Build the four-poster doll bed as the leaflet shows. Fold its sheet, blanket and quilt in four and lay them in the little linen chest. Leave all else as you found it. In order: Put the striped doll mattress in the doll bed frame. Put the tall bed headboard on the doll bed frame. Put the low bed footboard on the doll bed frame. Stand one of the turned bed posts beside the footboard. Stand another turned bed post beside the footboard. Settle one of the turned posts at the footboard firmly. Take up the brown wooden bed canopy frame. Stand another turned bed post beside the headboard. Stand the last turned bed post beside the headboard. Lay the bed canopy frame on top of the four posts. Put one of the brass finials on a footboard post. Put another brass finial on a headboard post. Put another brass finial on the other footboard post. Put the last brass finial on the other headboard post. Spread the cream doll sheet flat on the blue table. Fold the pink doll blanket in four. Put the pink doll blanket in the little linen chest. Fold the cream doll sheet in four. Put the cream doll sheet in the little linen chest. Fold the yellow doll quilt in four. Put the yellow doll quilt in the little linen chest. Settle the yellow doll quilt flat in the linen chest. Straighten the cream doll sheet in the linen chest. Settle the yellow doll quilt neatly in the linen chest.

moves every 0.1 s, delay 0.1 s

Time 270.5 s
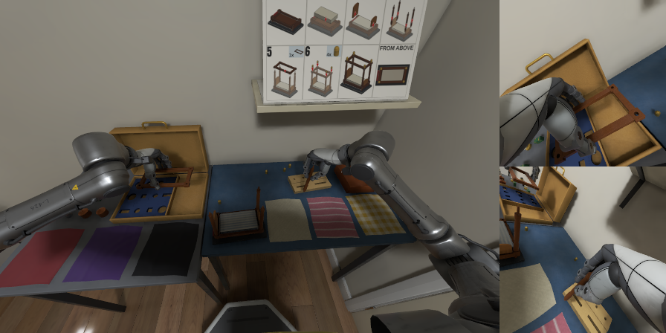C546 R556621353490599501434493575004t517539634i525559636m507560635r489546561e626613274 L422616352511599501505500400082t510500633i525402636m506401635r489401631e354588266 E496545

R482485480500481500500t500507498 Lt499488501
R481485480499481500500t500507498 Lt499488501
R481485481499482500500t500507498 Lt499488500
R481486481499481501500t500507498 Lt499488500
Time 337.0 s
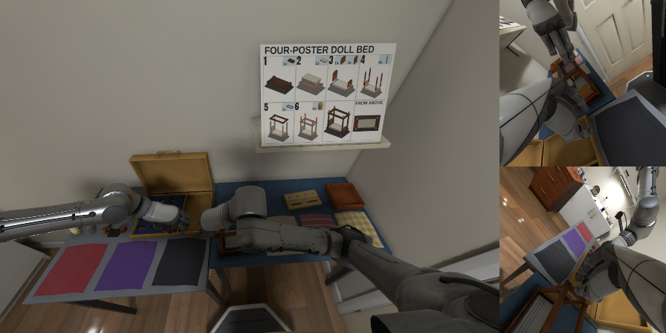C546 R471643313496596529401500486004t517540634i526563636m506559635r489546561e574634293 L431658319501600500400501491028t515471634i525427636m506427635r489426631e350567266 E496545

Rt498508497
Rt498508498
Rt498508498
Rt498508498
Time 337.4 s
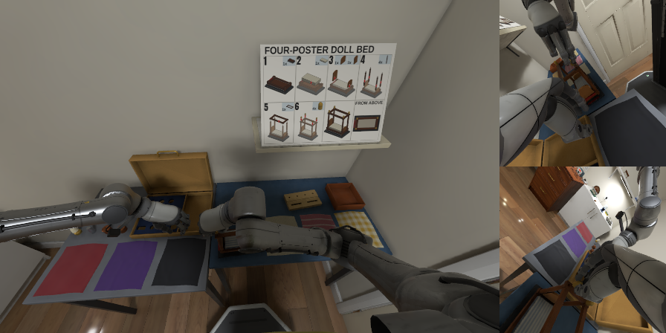C546 R471644313496596529401500486004t517540635i526563636m506559635r489546561e574634293 L431658319501600500400501491028t515471634i525427636m506427635r489426631e350567266 E496545

R502499499t498508497
R502499500t498508497
R502499500t498508497
Rt498508498
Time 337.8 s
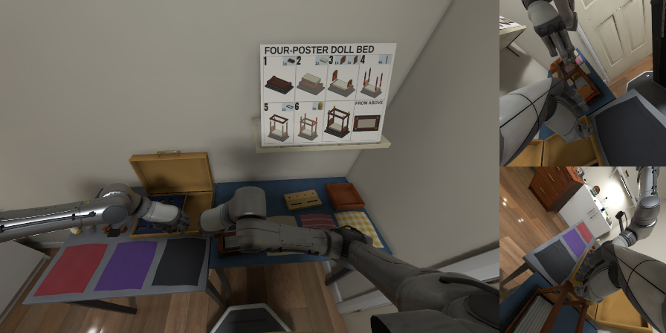C546 R471644313496596529401500486004t517540634i526563636m506559635r489546561e574634293 L431658319501600500400501491028t515471634i525427636m506427635r489426631e350567266 E496545

Rt497508498
Rt497508498
R501500499t497508497
R501501498t497508497
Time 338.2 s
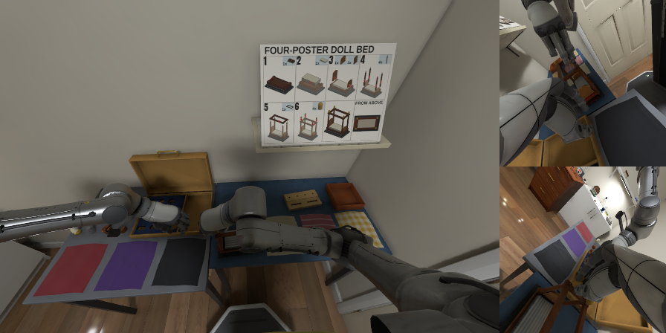C546 R471644313496596529401500486004t517540635i526563636m506559635r489546561e574634293 L431658319501600500400501491028t515471634i525427636m506427635r489426631e350567266 E496545

R501502498499500500500t497508497
R501502498t497508498
R501502498499500499500t497508498
R501502498499500499500t497508498
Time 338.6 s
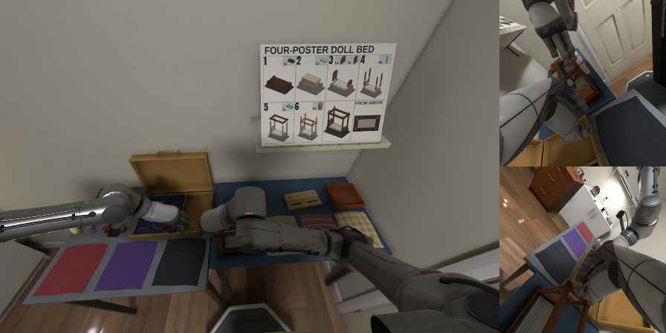C546 R471645313497596528401500486004t517540635i526563636m506559635r489546561e574634293 L431658319501600500400501491028t515471634i525427636m506427635r489426631e350567266 E496545

R501501498t497508497
Rt497508497
Rt497508497
Rt497508497
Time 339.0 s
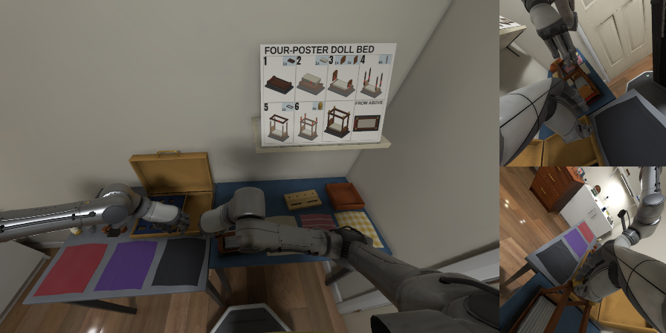C546 R471645313497596527401501486004t517540634i526563636m506559635r489546561e574634293 L431658319501600500400501491028t515471634i525427636m506427635r489426631e350567266 E496545

Rt497508497
Rt497508498
R501500499t497508498
R501501499t497508498
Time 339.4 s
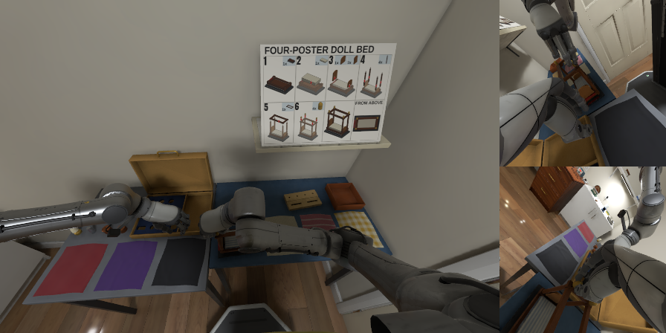C546 R471645313497596527401501486004t517540635i526563636m506559635r489546561e574634293 L431658319501600500400501491028t515471634i525427636m506427635r489426631e350567266 E496545

R502502499t497508497
Rt497508497
R501501499t497508497
R501501499t497508497
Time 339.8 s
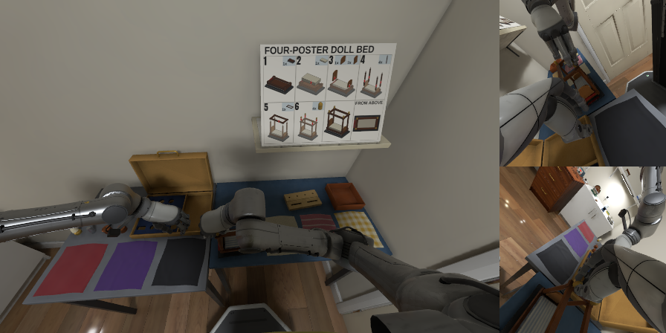C546 R472646313497596527401501486004t517540634i526563636m506559635r489546561e574634292 L431658319501600500400501491028t515471634i525427636m506427635r489426631e350567266 E496545

R501501499t497508498
R501501499t497508498
R501501499t497508498
R501501499t497508497
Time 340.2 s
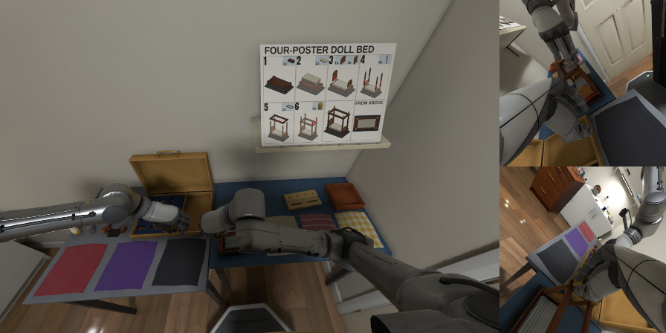C546 R472647313497596527401501486004t517540635i526563636m506559635r489546561e575634292 L431658319501600500400501491028t515471634i525427636m506427635r489426631e350567266 E496545

R501501499t497508497
Rt497508497m501499500
R501501499t497508497
R501501499t497508497
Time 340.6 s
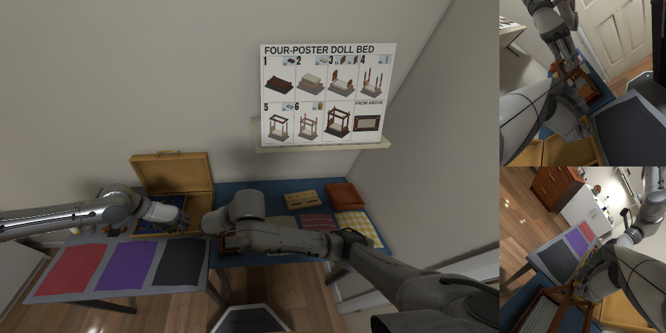C546 R471648313497596527401501486004t517540634i526563636m507558635r489546561e575635292 L431658319501600500400501491028t515471634i525427636m506427635r489426631e350567266 E496545

R501501499t497508497
R501501499t497508498
Rt497508498
R502501499t497508498
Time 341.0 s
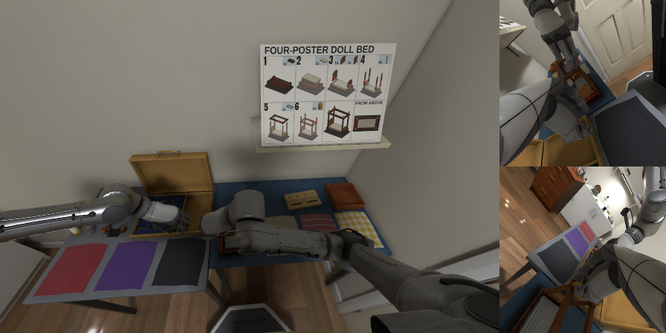C546 R471648313497596527401501486004t517540634i526563636m507558635r489546561e575635291 L431658319501600500400501491028t515471634i525427636m506427635r489426631e350567266 E496545

R502502499t497508497
Rt497508497
R501499499t497508497
Rt497508498
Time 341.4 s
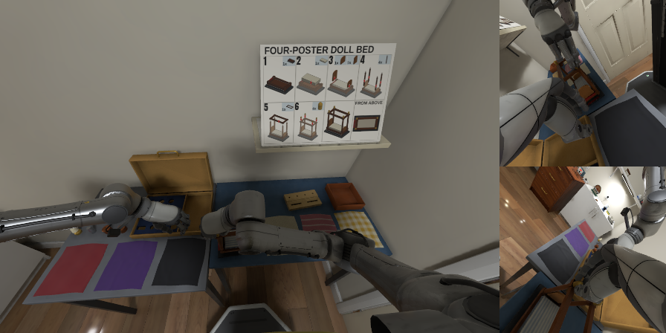C546 R472648313497596527401501486004t517540634i526563636m507558635r489546561e575635291 L431658319501600500400501491028t515471634i525427636m506427635r489426631e350567266 E496545

Rt497508498
Rt497508498
Rt497508497
Rt497508497
Rt498505499i499496499
Rt499501500i500499500
Rt500499500i500501500m500501500
hold
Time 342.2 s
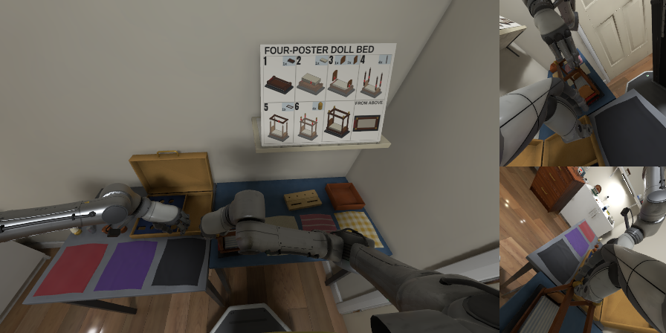C546 R472648313497596527401501486006t517539635i526564636m507558635r489546561e575635291 L431658319501600500400501491028t515471634i525427636m506427635r489426631e350567266 E496545

Rt500499500i500501500m500502500
Rt500499500i500501500m500502500
Rt499496500i500504500m500505500
Rt499494500i500507500m500510500r500498504
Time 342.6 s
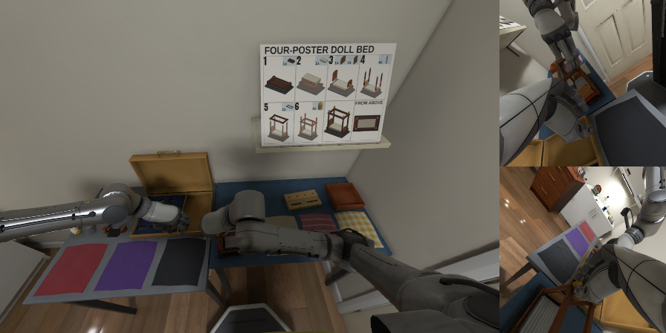C546 R472648313497596527401501486009t516538635i526565636m507561635r489546561e575635291 L431658319501600500400501491028t515471634i525427636m506427635r489426631e350567266 E496545

Rt499491500i500509500m500512500r500497507
Ri500505500m500508500r500498507
Ri500501499r500499506
hold
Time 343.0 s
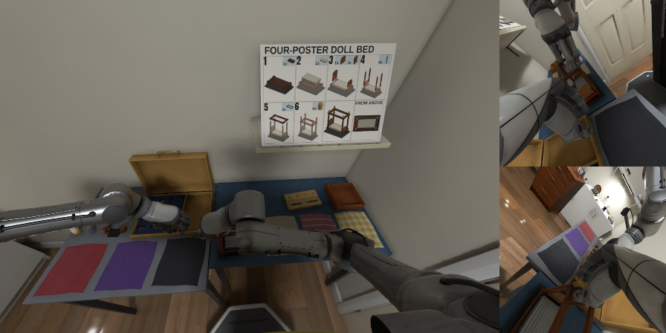C546 R472648313497596527401501486028t515529635i526574636m507573635r489544568e575635291 L431658319501600500400501491028t515471634i525427636m506427635r489426631e350567266 E496545

Ri500499500r500500502
Rr500500501
hold
hold
R501491499
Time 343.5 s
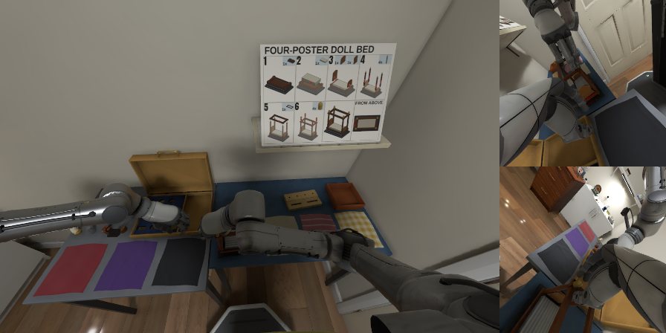C546 R472648313497596527401501486028t515528635i526572636m507573635r489543571e575635291 L431658319501600500400501491028t515471634i525427636m506427635r489426631e350567266 E496545

R502482499
R505474501499500500500
R511473503
R524480509497500500500
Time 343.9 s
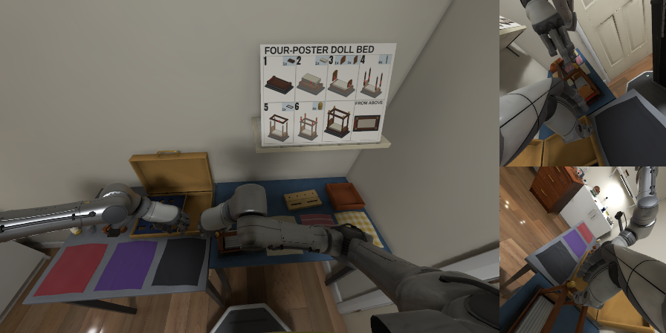C546 R473639313497596526401501486028t515528635i526572636m507573635r489543571e575632296 L431658319501600500400501491028t515471634i525427636m506427635r489426631e350567266 E496545

R536491514496500500500
R544497517495500499500
R546497518495500499500e541487497
R545498518494500499500
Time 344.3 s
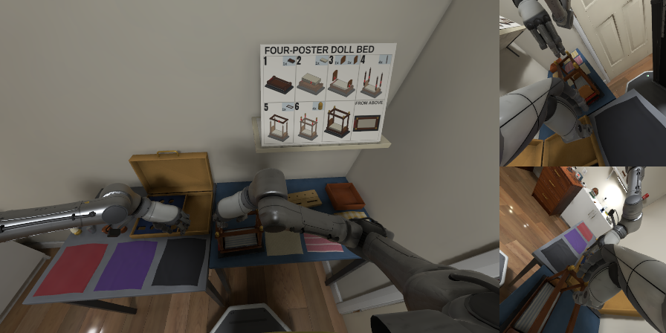C546 R489637319497598520401500486028t515528635i526572636m507573635r489543571e590626296 L431658319501600500400501491028t515471634i525427636m506427635r489426631e349567266 E496545

R545499517494501500500
R545500516495503500500
R546502514495505499500
R546504513494508499500e534489482
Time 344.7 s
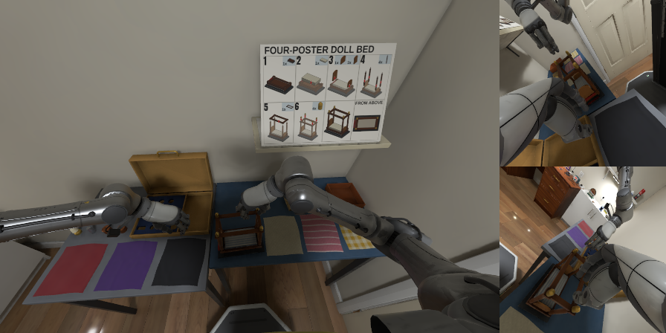C546 R507637326498599513401499490028t515528635i526572636m507573635r489543571e606620291 L431658319501600500400501491028t515471634i525427636m506427635r489426631e349567266 E496545

R547505512494510499500e532491478
R547507510494511500500
R545508509494511500500
R541512507495512499500
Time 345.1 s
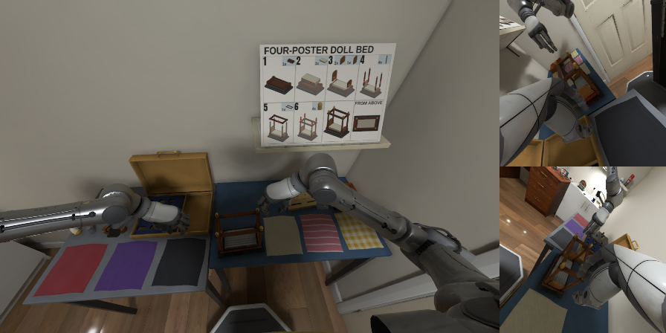C546 R526640330499600504400499504028t515528635i526572636m507573635r489543571e619616281 L431658319501600500400501491028t515471634i525427636m506427635r489426631e349567266 E496545

R534516505495514499500
R523517501497516500500
R514517498498517500500
R508517496499518500500
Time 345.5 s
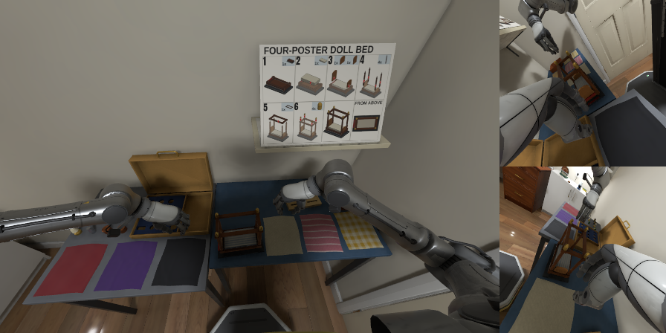C546 R536647331499600499403499526028t515528635i526572636m507573635r489543571e624617270 L430658319501600500400501491028t515471634i525427636m506427635r489426631e349567266 E496545

R505518495499518500500
R504520494499518501500e490522472
R504521493499517501500e488523471
R503521493499518501500
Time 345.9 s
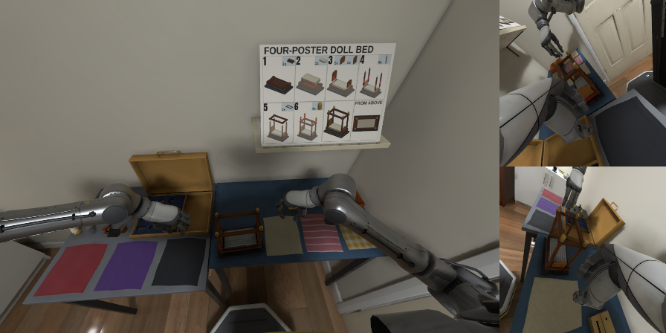C546 R538655329497600497413499549028t515528635i526572636m507573635r489543571e621625259 L431658319501600500400501491028t515471634i525427636m506427635r489426631e349567266 E496545

R503520494500518500500
R503521494500518500500
R503521493499518500500
R503521493499518500500
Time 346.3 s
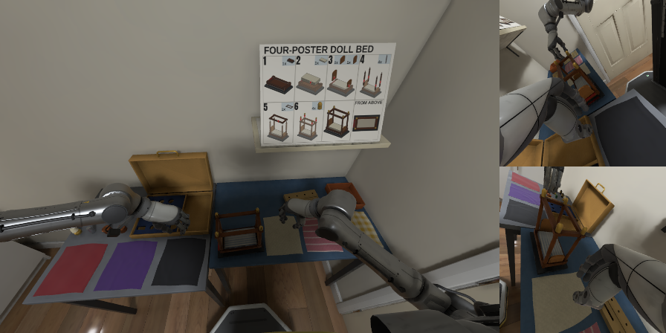C546 R540664327495600496428500570028t515528635i526572636m507573635r489543571e615633247 L431658319501600500400501491028t515471634i525427636m506427635r489426631e349567266 E496545

R502520493499518500500
R501519492500517500500
R500518491500517500500
R500518490500518500500
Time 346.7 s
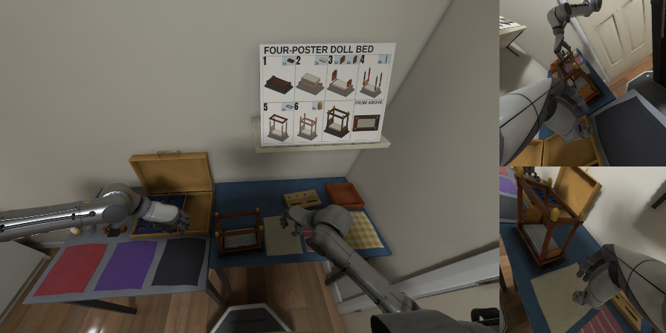C546 R540672324494600496448500585028t515528635i526572636m507573635r489543571e605640235 L431658320501600500400501491028t515471634i525427636m506427635r489426631e349567266 E496545

R499517490500518500500
R497516489500518500500
R497515489500518499500
R497515489501517499500
